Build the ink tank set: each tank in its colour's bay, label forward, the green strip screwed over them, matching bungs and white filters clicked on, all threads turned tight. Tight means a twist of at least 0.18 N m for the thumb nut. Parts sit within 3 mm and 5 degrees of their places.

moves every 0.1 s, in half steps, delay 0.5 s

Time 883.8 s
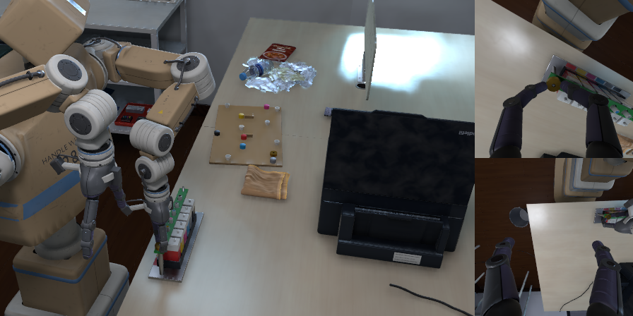C533 R442680464500600500525500597126t500426646i500574647e400606428 L457748529500600500477500597020t500518645i500482646e476653572

L498498504500618500500
L499498506500620500500
L499498506502618499500e495488496
L499498506502618499500e499500498
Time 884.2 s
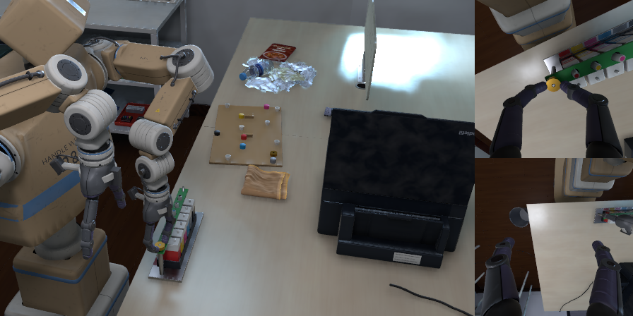C533 R442680464500600500525500597126t500426646i500574647e400606428 L457748529500600500560500580020t500518645i500482646e474647571

L499498506500620500500
L500498507500620500500e505506504
L502498506499618498500
L501498504499620498500e504508502
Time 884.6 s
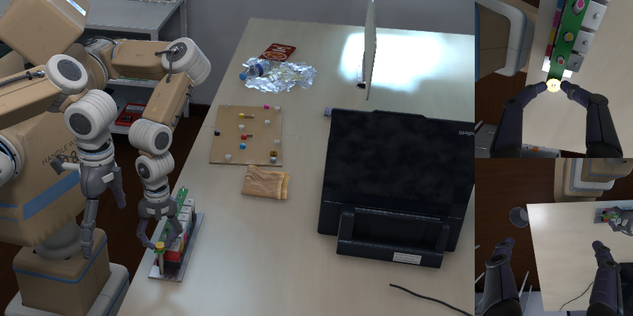C533 R442680464500600500525500597126t500426646i500574647e400606428 L457748529500600499600500505020t500518645i500482646e472643569

L501498504501616497500
L501498504502616499500e499500498
L502498503500618500500e500500500
L502498503500618500500e505506504
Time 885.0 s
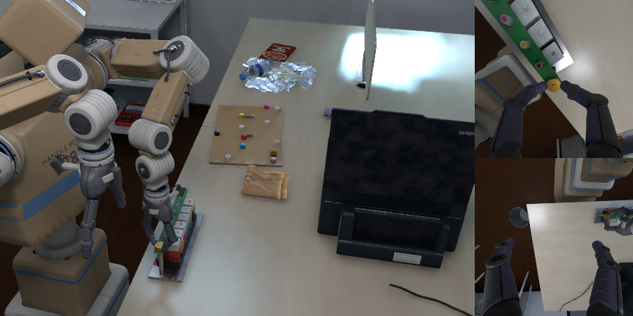C533 R442680464500600500525500597126t500426646i500574647e400606429 L457748529499600500569500428020t500519645i500482646e472643569

L502498503499620498500
L502498503499618498500e500502500
L501498502499618498500e500500500
L501498502500620500500e503506501
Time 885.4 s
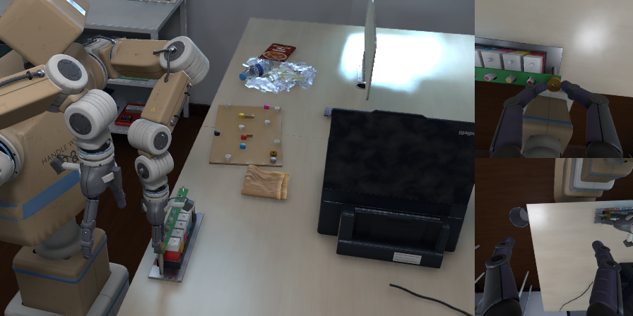C533 R442680464500600500525500597126t500426646i500574647e400606428 L457748529500600500489500401020t500519645i500483646e472643569

L501498502500620500500
L500498500500618500500
L498498501499612498500
L498498501499572498500e497494499
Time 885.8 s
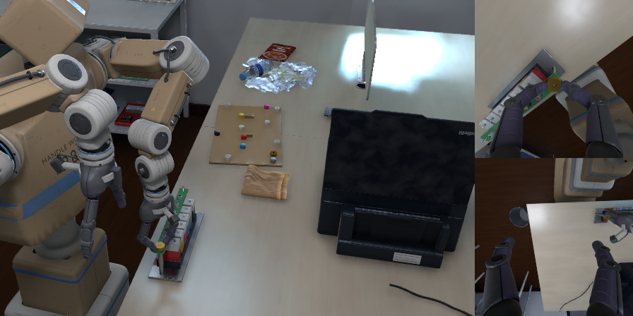C533 R442680464500600500525500597126t500426646i500574647e400606428 L457748529500600500417500444020t500519645i500483646e472643569

L498498501500528500500
hold
hold
Lt500491497i500512495
